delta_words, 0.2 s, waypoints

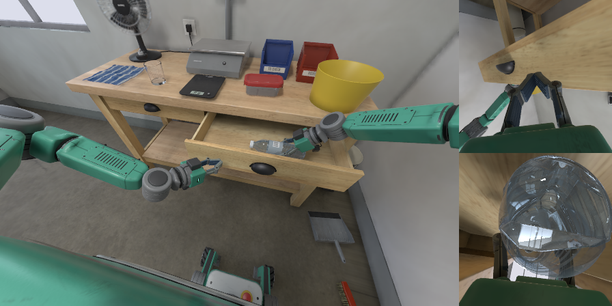R 213 488 437, -65 74 16, -25 0 -97, 56. L -39 444 338, 73 33 60, -63 1 77, 0. Base. Head 14 49. Camera 690, 0 75 66, 100 0 0

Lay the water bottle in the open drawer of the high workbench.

R down 13 near 1 tipaway 0 close 4 L right 17 down 35 near 1 ccw 3 B500500500
